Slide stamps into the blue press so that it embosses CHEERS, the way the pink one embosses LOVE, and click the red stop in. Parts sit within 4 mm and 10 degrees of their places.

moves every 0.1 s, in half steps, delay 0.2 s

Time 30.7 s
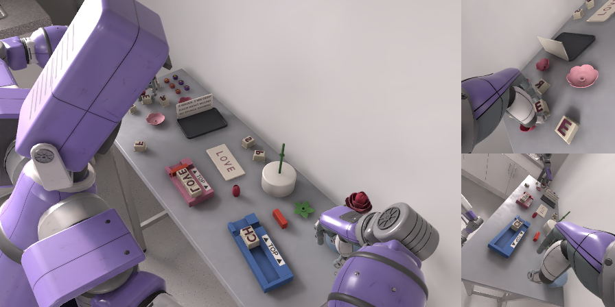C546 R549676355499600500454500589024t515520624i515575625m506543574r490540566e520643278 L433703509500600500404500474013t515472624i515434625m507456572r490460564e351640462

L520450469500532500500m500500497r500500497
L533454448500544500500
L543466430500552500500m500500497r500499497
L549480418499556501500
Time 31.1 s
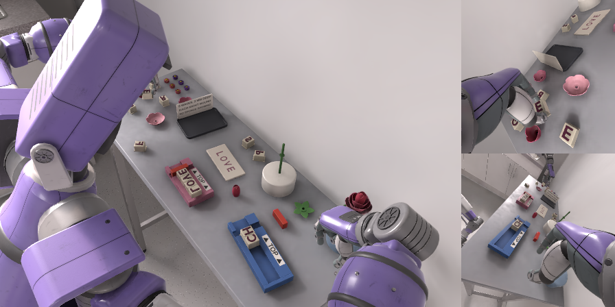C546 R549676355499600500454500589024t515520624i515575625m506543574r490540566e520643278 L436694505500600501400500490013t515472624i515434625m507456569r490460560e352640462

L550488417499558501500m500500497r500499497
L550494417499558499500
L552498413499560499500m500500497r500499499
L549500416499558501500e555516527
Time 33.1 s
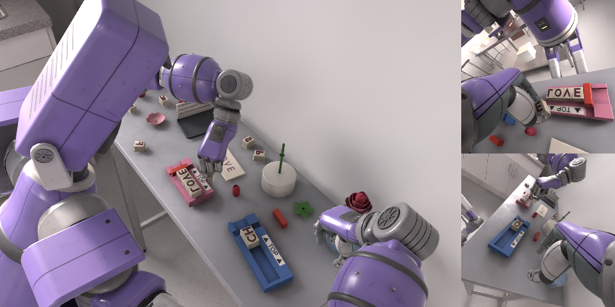C546 R549676355499600500454500589024t515520624i515575625m506543574r490540566e520643278 L490690417500600500544500590013t515472624i515434625m507455562r490457556e436652467

L552500413501558499500e596456406
L549504418501554499500e584452400
L544508423500550500500e572456396
L532514444499534499500e547478423
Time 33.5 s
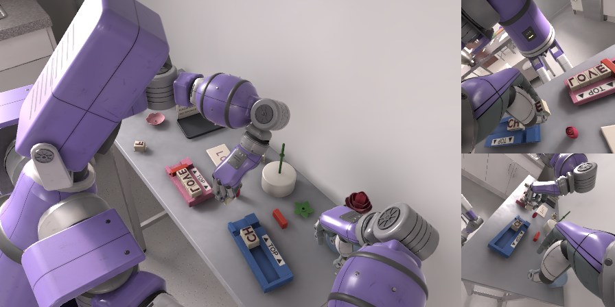C546 R549676355499600499454500589024t515520624i515575625m506543574r490540566e520643278 L502690397499600500581500559013t515472624i515434625m507455562r490457556e462645444

L517514472500518497500
L507512490500508497500
L503506497
hold
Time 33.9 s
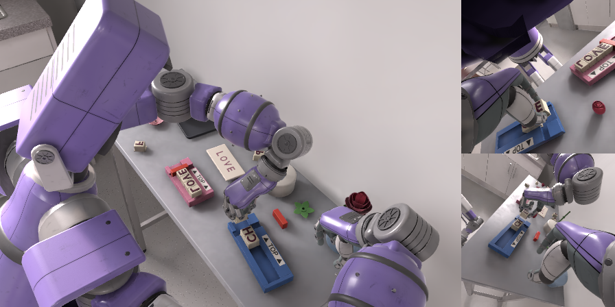C546 R549676355499600500454500589024t515520624i515575625m506543574r490540566e520643278 L507693389500600500589500545013t515472624i515434625m507455562r490457556e468643433

L500500500500500500500
L500500500
hold
L500502500
L499506501
L500512503499500501500
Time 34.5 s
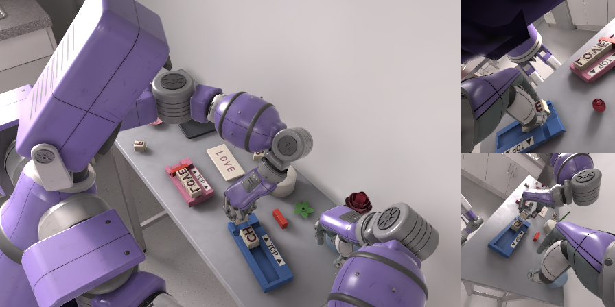C546 R549676355499600500454500589024t515520624i515575625m506543574r490540566e520643278 L507694389500600500590500544013t515472624i515434625m507455562r490457556e469643432

L500518503t502488497
L500522500
L500522500
L501516499
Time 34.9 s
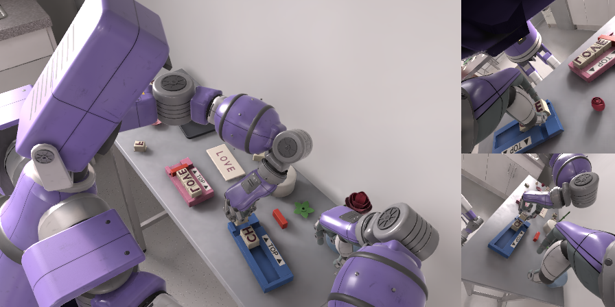C546 R549676355499600500454500589024t515520624i515575625m506543574r490540566e520643278 L507696389500600499590501544013t515472624i515434625m507455562r490457556e469646432

L503512494
L504508490
L507504482
L512502475
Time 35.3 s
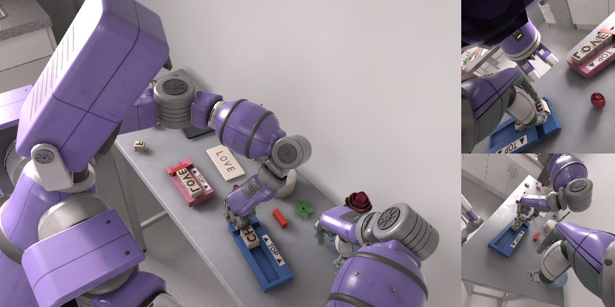C546 R549676355499600500454500589024t515520624i515575625m506543574r490540566e520643278 L507700389500600499590501544013t516472624i515434625m507455562r490457556e469647432

L513500470
L513500473
L510500479e507494476
L506500489
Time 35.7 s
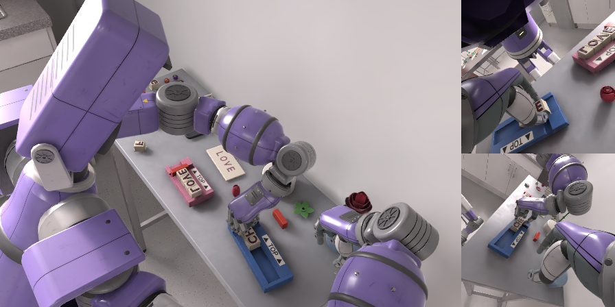C546 R549676355499600500454500589024t515520624i515575625m506543574r490540566e520643278 L510700384499600499590501544013t516472624i515434625m507455562r490457556e471648425

L503500494
hold
hold
hold
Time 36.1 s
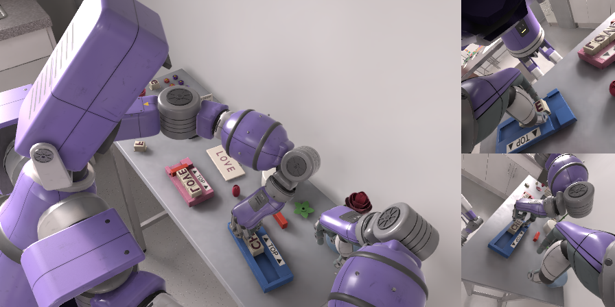C546 R549676355499600500454500589024t515520624i515575625m506543574r490540566e520642278 L511700381499600499590501544013t516472624i515434625m507455562r490457556e472647423

Lt500494499i501505499
L500496500t501500500i500501500
L500486500t500501500i500499500
L497474503500496500500t500501500i500499500
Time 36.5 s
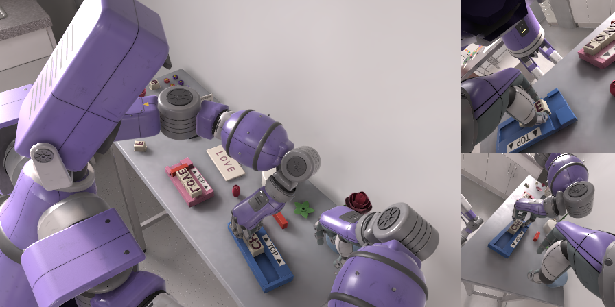C546 R549676355499600500454500589024t515520624i515575625m506543574r490540566e520642278 L511700381500600499590501544014t516473624i515434625m507455562r490457556e472647423

L490466513500492500500t500502500i500498500
L481464527500486500500t500504500i500496500m500500502r500501502
L464470552500476500500t499507500i500494500m500501506r500501505e460482587
L446478576500466500500t499505500m500502507r500503506e438486617
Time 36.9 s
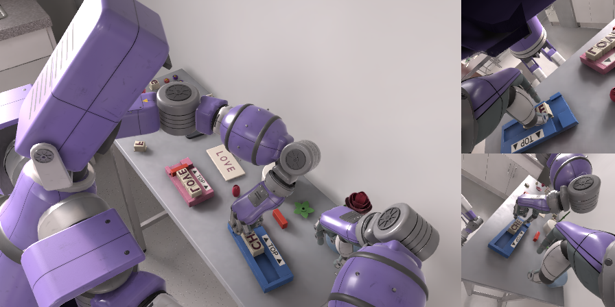C546 R549676355499600500454500589024t515520624i515575625m506543574r490540566e520642278 L510695382500600500589500547016t517474625i515432625m507455562r490457556e471645426

L434488590500460500500i500497500m500501507r500502506e423496624
L431496593499458501500t499501500m499500506r500501505e404502619
L431498593499458501500r500500504e400502604
L433500594499458501500e392502592
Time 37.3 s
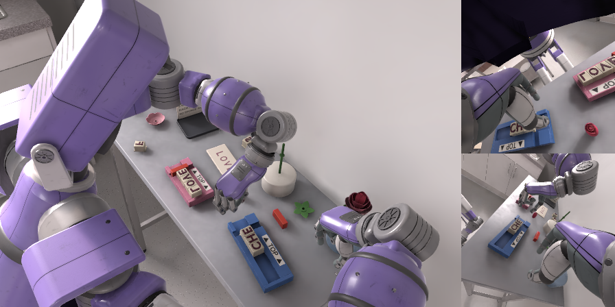C546 R549676355499600500454500589024t515520624i515575625m506543574r490540566e520643278 L500690396501600500576499565024t516480625i515426625m507457570r490460562e459642447

L431502596500458503500e388504580
L433500591500460503500e385500566
L431500593499460501500e378500556
L433500594500458500500e372500544
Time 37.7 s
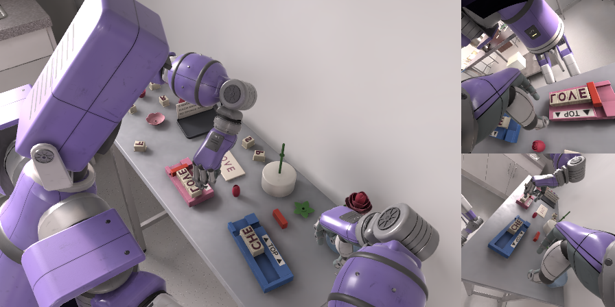C546 R549676355499600500454500589024t515520624i515575625m506543574r490540566e520643278 L485690415501600500553500585025t515481625i515425625m506457574r490460566e437643467

L434500593501458501500e381500530
L434500590501460501500e384500519
L431502593499460501500e378500510
L433500594500458500500
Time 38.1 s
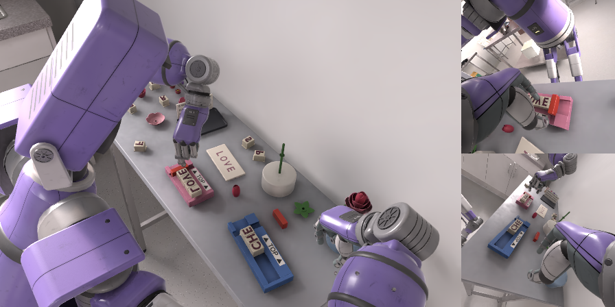C546 R549676355499600500454500589024t515520624i515575625m506543574r490540566e520643278 L469690437500600500521500598025t515481625i515425625m506457574r490460566e404643477

L433500594501458501500
L433498591501460501500
L433500591500460503500
L434500593499458501500
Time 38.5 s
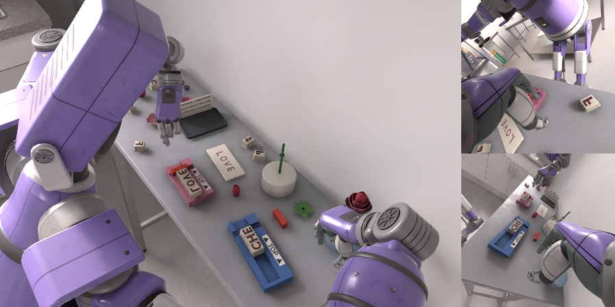C546 R549676355499600500454500589024t515520624i515575625m506543574r490540566e520643278 L456690454501600500495500600025t515481625i515425625m506457574r490460566e386643476

L434500593500458500500
L433502591501460501500
L433502591501460501500
L434504593501460501500
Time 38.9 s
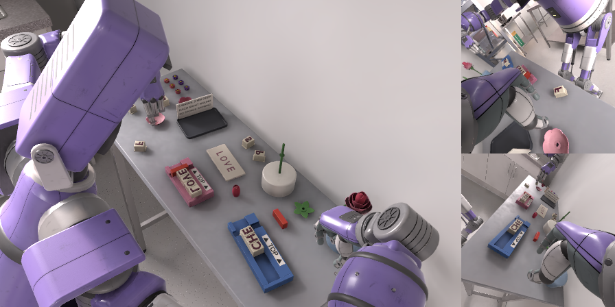C546 R549676355499600500454500589024t515520624i515575625m506543574r490540566e520643278 L442690473501600499465501594025t515481625i515425625m506457574r490460566e369643472

L440514584501464501500
L447522575501468501500
L467528546501478501500
L483528522501488501500
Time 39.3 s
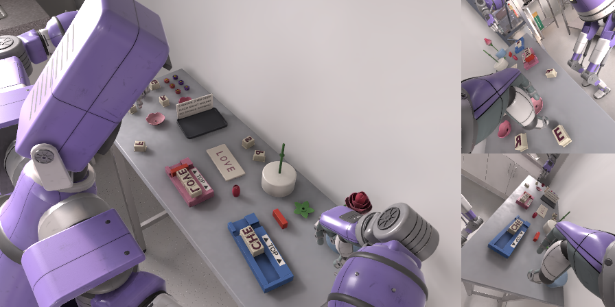C546 R549676355499600500454500589024t515520624i515575625m506543574r490540566e520643278 L428691492500600499440501580025t515481625i515425625m506457574r490460566e361643468

L496520507501494499500
L499510501
L501504499
hold
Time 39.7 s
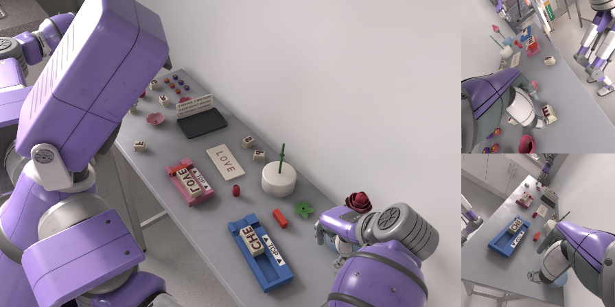C546 R549676355499600500454500589024t515520624i515575625m506543574r490540566e520643278 L423697499500600499431501573025t515481625i515425625m506457574r490460566e359644467

hold
hold
L497506500t500497500i500502500
L496514501500502503500t500492499i500506499m500500499r500500499
L496522501t500498500i500502500m500500501r500499500
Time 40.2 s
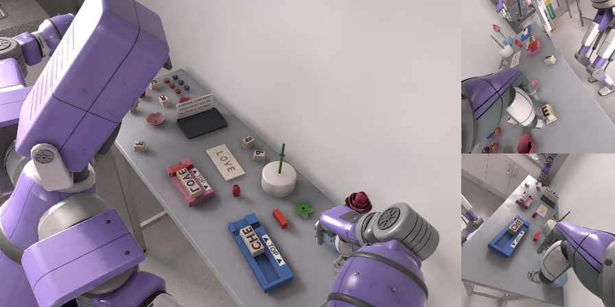C546 R549676355499600500454500589024t515520624i515575625m506543574r490540566e520643278 L423697499500600500431501573025t515481625i515425625m506457574r490460566e359644467

L499526501t500494499i500505499m500500499r500500499
L500524500t500497500i500503500m500499501r500500501
L500516500i500504500
L500508500t500497501
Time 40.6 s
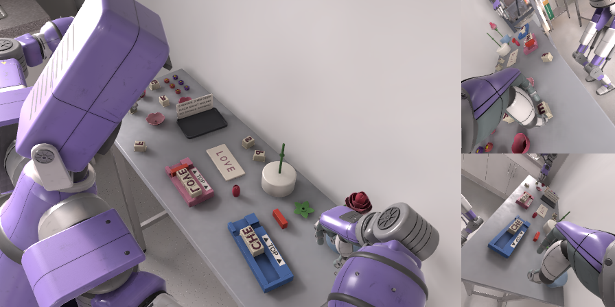C546 R549676355499600500454500589024t515520624i515575625m506543574r490540566e520643278 L422702499499600500432500573016t515474624i515430625m506457573r490460565e360644467

Lt500497500i500503500
Lt499500500i500499500
L500498500t500496498i500504499r500500499
L501486499500502500500t501492497i501509498m500500497r500500497
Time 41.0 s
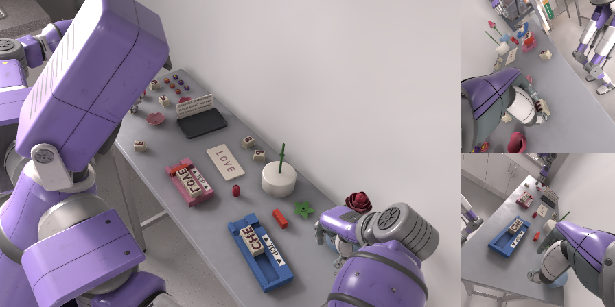C546 R549676355499600500454500589024t515520624i515575625m506543574r490540566e520643278 L422703499499600500432500573014t515472625i515431625m506456574r490460566e360644467

L503472497500506500500t501489497i501511497
L513458485500514500500i501510498m500500497r500500497
L526450466500522500500m500500497r500500497
L544454442500532500500m500500497r500500497
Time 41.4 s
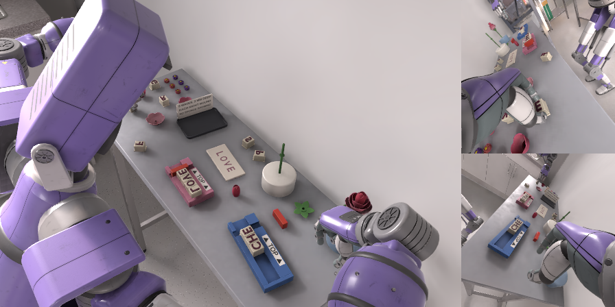C546 R549676355499600500454500589024t515520624i515575625m506543574r490540566e520643278 L423700498499600500434500575012t515471624i515433625m506456571r490460564e360644467

L557464424500538500500m500500497r500500497e528492514
L566478413500542500500m500500497r500499497e538492519
L567490409499544499500e546494522
L567498409497544500500t500491498m500500497r500499498
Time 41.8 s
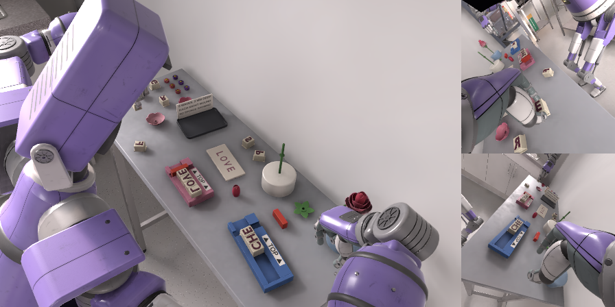C546 R549676355499600500454500589024t515520624i515575625m506543574r490540566e520642278 L433691485499600501454499589012t515471624i515432625m506456567r490460560e366642470

L569498410497542500500
L570500409500544500500m500499498r500499498
L569502410500544500500
L569500407499544499500e592498513
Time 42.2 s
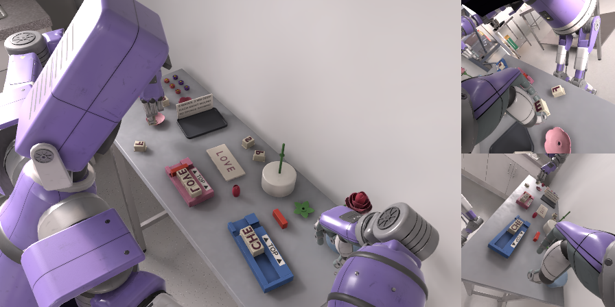C546 R549676355499600500454500589024t515520624i515575625m506543574r490540566e520643278 L446690469499600500480500598012t515471624i515433625m506456564r490458557e375643474

L570500406497542500500e603494508
L570500409499542499500e607496501
L569500410500544500500e613502492
L569498407499544499500e622500481
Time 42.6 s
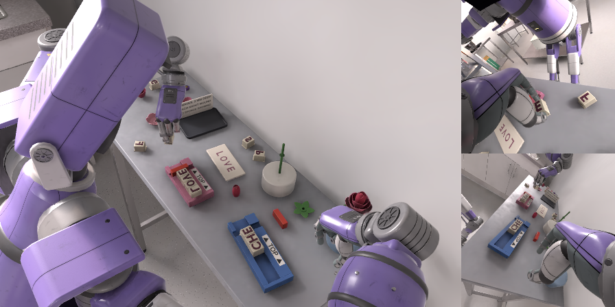C546 R549676355499600499454500589024t515520624i515575625m506543574r490540566e520643278 L462690447499600500515500599013t515471624i515433625m506455563r490458556e401643477

L569500410499542499500e620500471
L570500409499542499500e622500459
L567500409500542500500e619500447
L569500407500544500500e618500434
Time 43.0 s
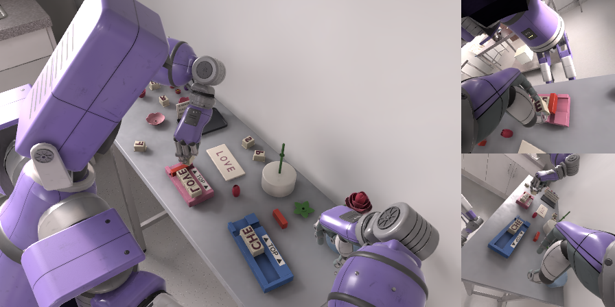C546 R549676355499600499454500589024t515520624i515575625m506543574r490540566e520643278 L477690428499600500546500589013t515471624i515433625m506455563r490458556e427643471

R500502500 L569502407500544500500e618500420
L570500409499544499500e610498409
L567500409500542497500e598498400
L566504410500542497500e587500392
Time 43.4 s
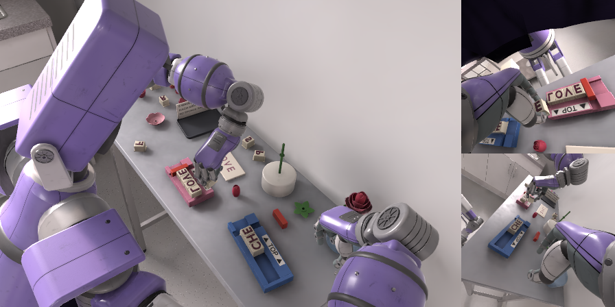C546 R549676355499600499454500589024t515520624i515575625m506543574r490540566e520643278 L492690409499600500571501570013t515471624i515433625m506455563r490458556e452642455

L561508417499538499500e577502387
L541514442500526500500e546504418
L521516470501512499500
L509512489500504497500
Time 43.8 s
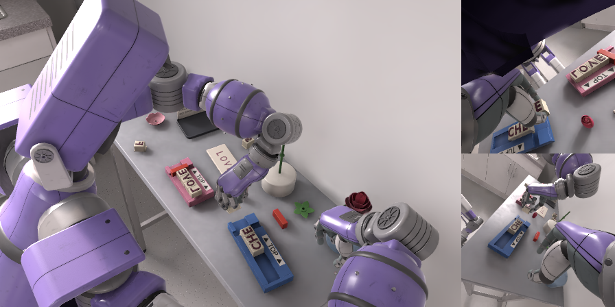C546 R549676355499600499454500589024t515520624i515575625m506543574r490540566e520643278 L505691392499600499588501547013t515471624i515433625m506455563r490458556e468643434

L503508497
hold
hold
hold
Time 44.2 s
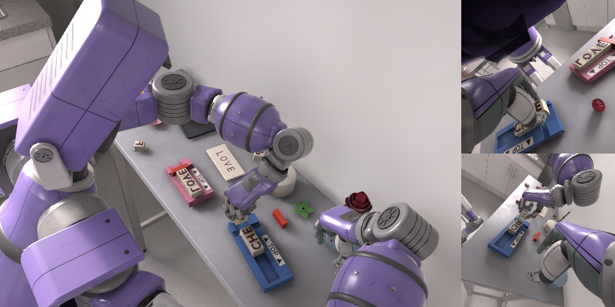C546 R549676355499600500454500589024t515520624i515575625m506543574r490540566e520642278 L507694389500600500590501544013t515471624i515433625m506455563r490458556e469644432

L501506501500500503500
L503512503499498504500
L501518501499498504500
L500522503
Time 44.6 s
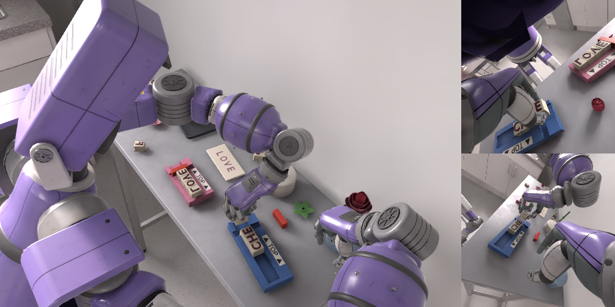C546 R549676355499600500454500589024t515520624i515575625m506543574r490540566e520642278 L507695389498600499590502544013t515471624i515433625m506455563r490458556e469645431

L500520500
L501516499
L503512494
L504508490
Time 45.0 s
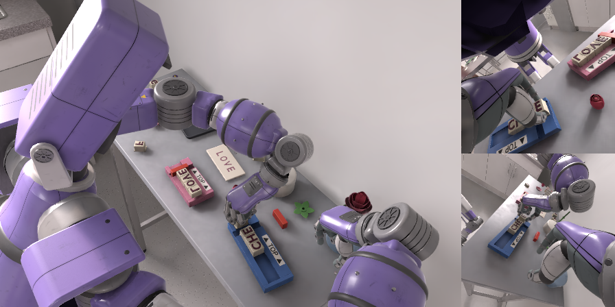C546 R549676355499600500454500589024t515520624i515575625m506543574r490540566e520642278 L507699390497600499589503545013t515471624i515433625m506455563r490458556e469647431

L509504480
L512502475
L513500473
L513500473
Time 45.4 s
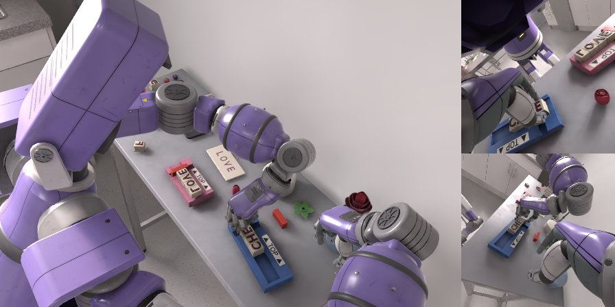C546 R549676355499600500454500589024t515520624i515575625m506543574r490540566e520642278 L509700387497600499589503545013t515471624i515433625m506455563r490458556e470648428

L510500479
L504500487
L501500496
hold
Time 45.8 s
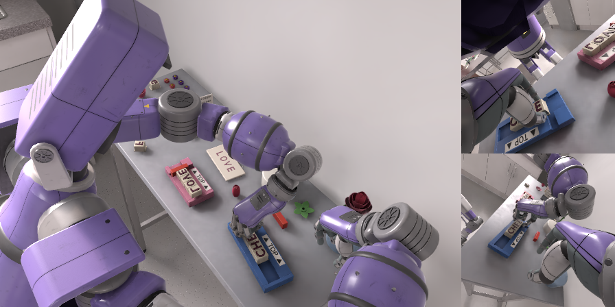C546 R549676355499600500454500589024t515520624i515575625m506543574r490540566e520642278 L511700382497600499589503545013t515471624i515433625m506455563r490458556e472648422

hold
L500498500501500499500t501496499i501505499
L500496500501500496500t500500499i500501500
L500486500501498496500t500501500i500499500e499482510
L499476501t500501500i500498500
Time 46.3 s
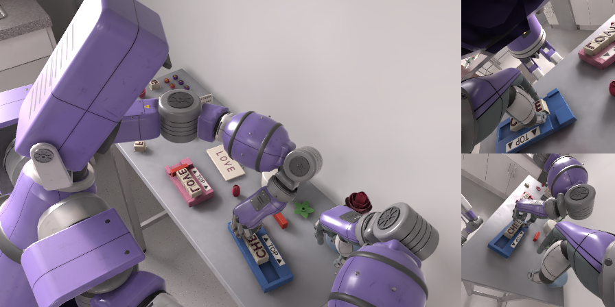C546 R549676355499600500454500589024t515520624i515575625m506543574r490540566e520642278 L511700382498600499589502545013t515472624i515432625m506455563r490458556e472648422

L490468510500494500500t500502500i500498500
L479470521500488500500t500506500i500495500m500501502r500501502
L457476545500478500500t500507500m500501505r500501505
L434484565500470500500m500501507r500502506e444494614
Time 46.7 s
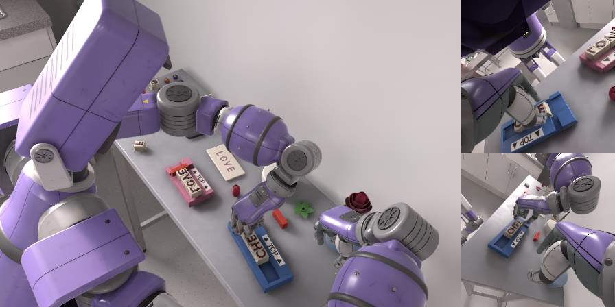C546 R549676355499600500454500589024t515520624i515575625m506543574r490540566e520643278 L510695383499600500588500548017t515474624i515430625m506455563r490458556e470644428

L419492580499464501500m500501507r500501506e420496629
L417496581499464501500m500500505r500501505e410500617
L416500583499462501500m500500503e396504608
L416502583500460503500r500500502e387504597
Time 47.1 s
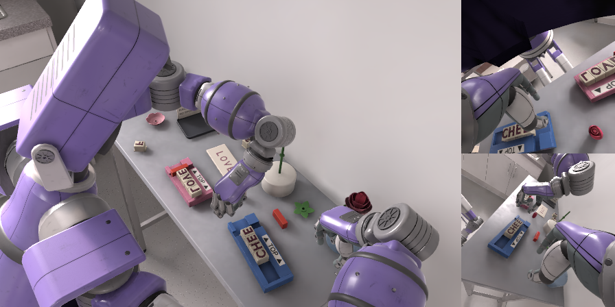C546 R549676355499600500454500589024t515520624i515575625m506543574r490540566e520643278 L496692396500600500576500565024t515480624i515426625m506457572r490460563e455643452

L420500584500462503500m500500501e382502582
L423500587499462501500e375502570
L427500591499462501500e369500558
L431500593499464501500e375500541
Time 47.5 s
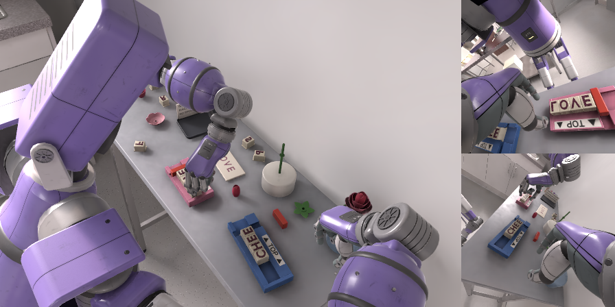C546 R549676355499600500454500589024t515520624i515575625m506543574r490540566e520643278 L481692411500600500558500582024t515480624i515426625m506457574r490460566e437644467

L438500597501462501500e380500529
L445500601501462501500e385498517
L450502606501462501500e395498508
L455500609501462501500e405498501
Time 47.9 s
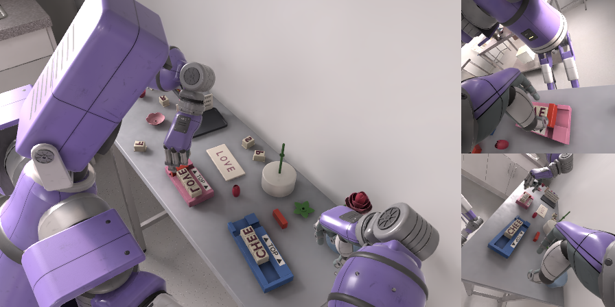C546 R549676355499600500454500589024t515520624i515575625m506543574r490540566e520643278 L465692433500600500529500596024t515480624i515426625m506457574r490460566e403644477

L464500611500462500500e424498497
L469502614500462500500e442498495
L478500612501462501500
L482498613501462501500
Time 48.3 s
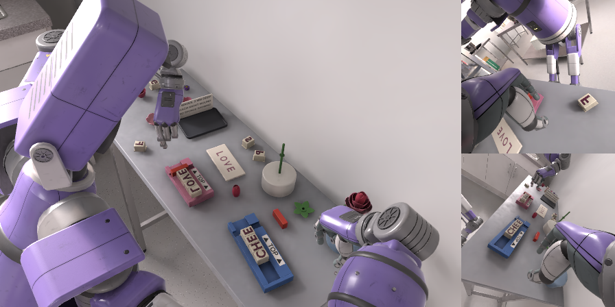C546 R549676355499600500454500589024t515520624i515575625m506543574r490540566e520643278 L456692453500600499505501600024t515480624i515426625m506457574r490460566e389643476

L485500616501462501500
L488502616503462500500
L489502614503464500500
L489502612501464501500e523496503
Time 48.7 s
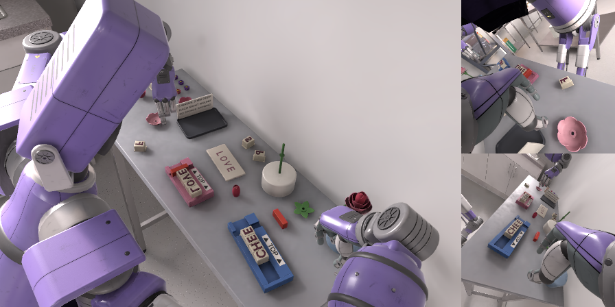C546 R549676355499600500454500589024t515520624i515575625m506543574r490540566e520643278 L451692480500600499474501597024t515480624i515426625m506457574r490460566e383644476

L491510602501468501500e532496505
L492518586503472500500
L495524555503482500500
L500522525503492500500
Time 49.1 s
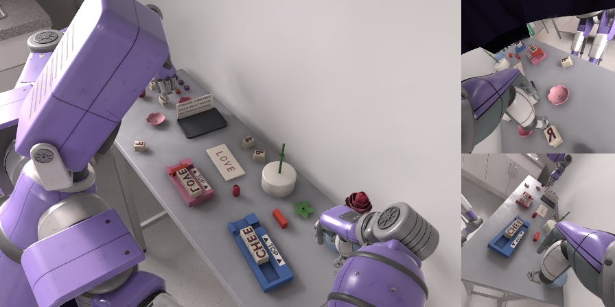C546 R549676355499600500454500589024t515520624i515575625m506543574r490540566e520642278 L448693502500600499451501587024t515480624i515426625m506457574r490460566e388644476

L504514507
L504508501500498500500
hold
L501502499500500500500
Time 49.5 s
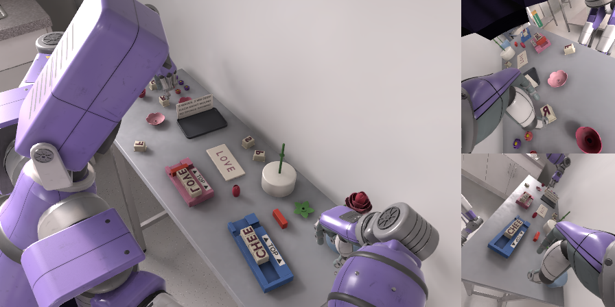C546 R549676355499600500454500589024t515520624i515575625m506543574r490540566e520642278 L448697508500600500446500584024t515480624i515426625m506457574r490460566e391645477

hold
hold
L497506500t501499500i500502500
L496514501501500499500t501497500i500504500
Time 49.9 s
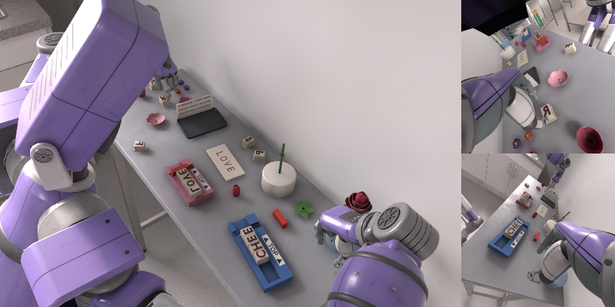C546 R549676355499600500454500589024t515520624i515575625m506543574r490540566e520642278 L448697508500600499445500584024t515480624i515426625m506457574r490460566e390645477

L496524501t500499500i500501500
L499528501t500497500i500503500
L500522500t500500501i500502500
L500514500t500497501i500504500
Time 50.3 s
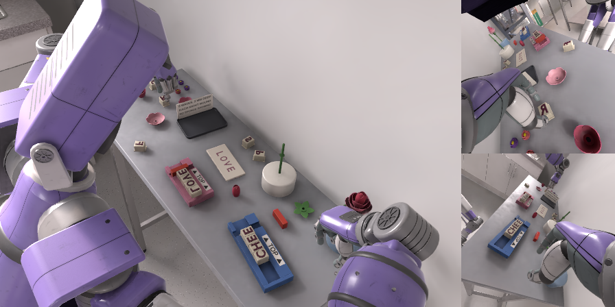C546 R549676355499600500454500589024t515520624i515575625m506543574r490540566e520642278 L447701508500600500445500584021t515478624i515428625m506457574r490460566e390647476

L500508500t500496500i500504500
Lt500495500i500504500
L500500500t500495500i500505500
L500496500t500499500i500505500
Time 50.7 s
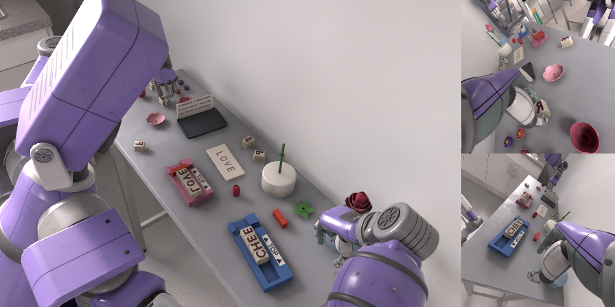C546 R549676355499600500454500589024t515520624i515575625m506543574r490540566e520642278 L447703508500600500445500584017t515476625i516432625m506457574r490460566e390648476

L500486500500498500500t500497499i500503499
L501472496500496500500t501492498i501507498m500500498r500500498
L509446483500488500500t501487497i501510497m500500497r500500497
L516428468500480500500m500500497r500500497
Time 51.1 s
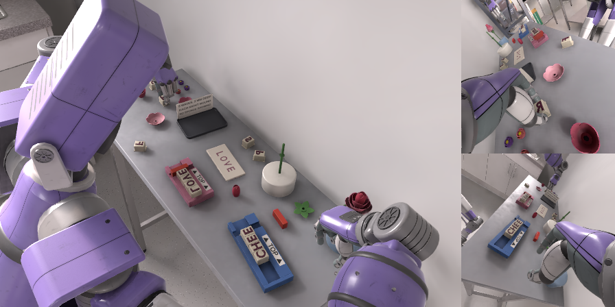C546 R549676355499600500454500589024t515520624i515575625m506543574r490540566e520643278 L447702508500600500444500583014t515474625i515434625m506457574r490460566e389647476

L526432444500474500500i501511497m500500497r500500497e446474491
L536444423500470500500m500500497r500500497e448478490
L543460410500468500500m500500497r500500497
L547472403499468499500
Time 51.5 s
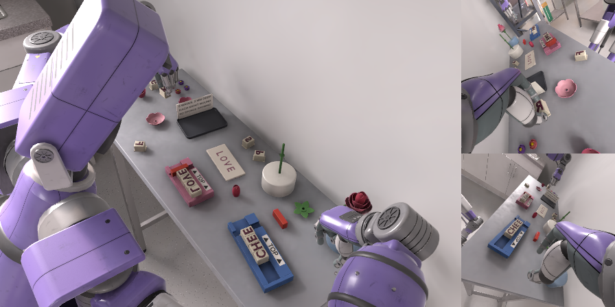C546 R549676355499600500454500589024t515520624i515575625m506543574r490540566e520643278 L451690501500600501434499576013t515473624i515434625m506457570r490460562e382643475

L547484400499468499500m500500497r500499497
L549488399499466499500
L550494397499466499500m500500497r500499498
L550498397499468499500
